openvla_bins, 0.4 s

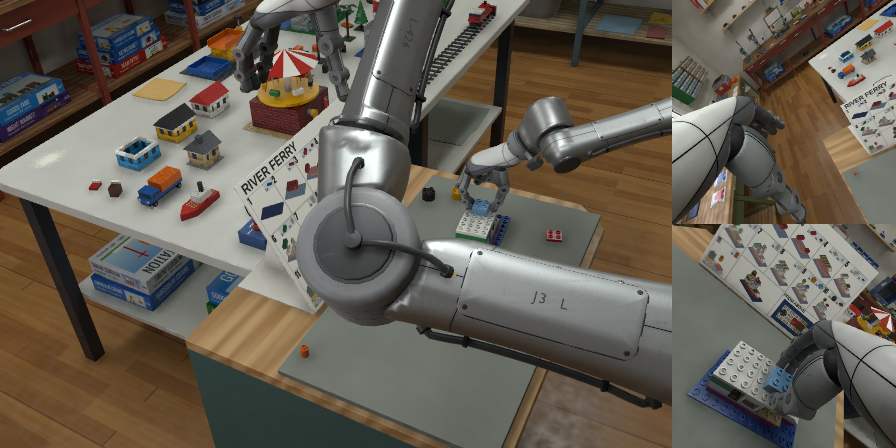R 309 -43 1432, 5 80 60, -91 -20 35, 32, tips 15 27 134, 25 76 135, 7 76 135, -11 47 60. L -42 -173 828, 6 80 60, 90 21 -37, 104, tips 9 10 133, 25 -112 135, 6 -113 135, -11 -113 131. Base. Camera 957, -6 -80 -60

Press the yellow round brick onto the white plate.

127 123 124 128 128 128 91 128 127 128 129 127 128 127 128 128 128 127 133 128 128 128 128 128 128 255 128 128 128 128 128 128 128 128 128 128 128 128 128 128 128
